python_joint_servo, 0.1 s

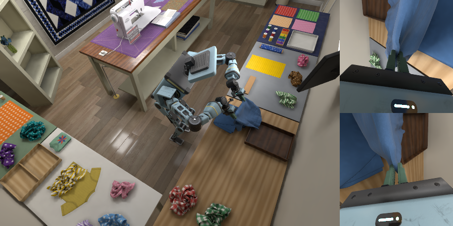R joints 126 30 -94 108 -128 79 -5, 607 -98 176, 69 1 -73, 73 -4 68, 9. L joints 125 33 -94 108 52 -78 -13, 618 122 171, 68 0 -73, -73 5 -68, 8. Torso joints 375. Base. Camera 654 -1084 1576, -33 46 -82, 87 49 -8
right.servo_j([2.198, 0.527, -1.643, 1.891, -2.227, 1.383, -0.086])
right.gripper.move(0.009)
left.servo_j([2.179, 0.580, -1.635, 1.877, 0.913, -1.355, -0.233])
left.gripper.move(0.008)
torso.move(0.375)
base.move(0.000, 0.000, 0.000)

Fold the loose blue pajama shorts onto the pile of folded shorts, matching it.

right.servo_j([2.201, 0.525, -1.640, 1.886, -2.223, 1.384, -0.090])
right.gripper.move(0.006)
left.servo_j([2.183, 0.578, -1.632, 1.872, 0.918, -1.356, -0.238])
left.gripper.move(0.006)
